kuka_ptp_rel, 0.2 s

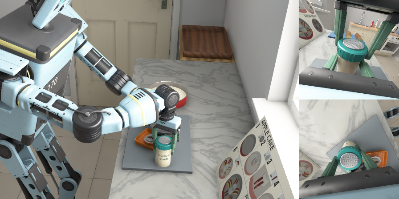R joints 92 15 -74 67 -108 96 153, 577 -102 115, 0 -1 -100, -97 25 -1, 68. L joints 61 3 -43 53 -73 53 -83, 578 -101 75, 11 -97 -20, -99 -11 0, 58. Torso joints 480. Camera 775 -1301 1045, -18 84 -52, 97 23 3

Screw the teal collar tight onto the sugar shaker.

R: PTP_REL {A1 -0.20, A2 0.04, A3 0.27, A4 0.23, A5 -0.29, A6 0.17, A7 4.31}
R: GRIP(79.9)
L: GRIP(47.9)
